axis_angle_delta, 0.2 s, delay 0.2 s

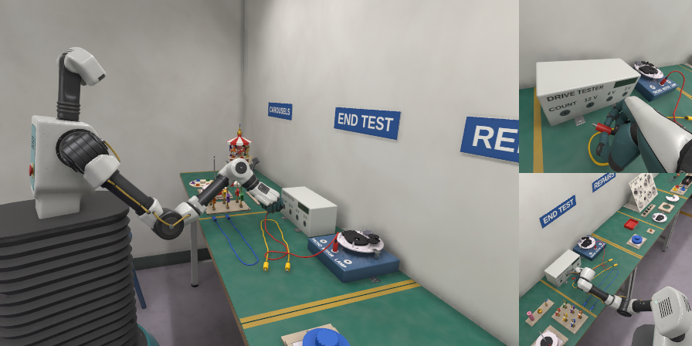R 635 -371 850, 37 16 -92, 39 -92 0, 3, tips 18 34 106, 19 58 108, 6 45 65, -10 42 59, -21 40 53. Base. Camera -118 -1174 1281, 63 74 -25, 77 -64 3

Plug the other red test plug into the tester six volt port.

position: -0.9 -2.1 -0.4; rotation: 0.01 0.00 -1.00 18.4; gripper: 0.0; thumb: 0.0 0.2 -0.2; index: 0.1 -0.4 -0.2; middle: 0.0 0.0 0.0; ring: 0.0 0.0 0.0; little: 0.0 0.0 0.1
base: 0.0 0.0 0.0
